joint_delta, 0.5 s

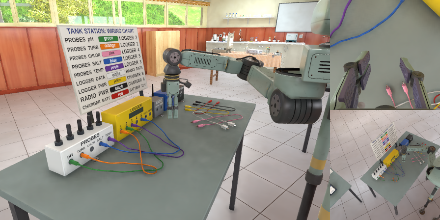R joints 66 97 -78 107 100 -99 9, 687 -95 88, 1 0 -100, 56 -83 0, 56. Torso joints 620. Base. Camera 275 750 436, 44 -83 -34, -89 -47 0

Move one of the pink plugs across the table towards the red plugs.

R683507489533508514127500 T499 B500500500
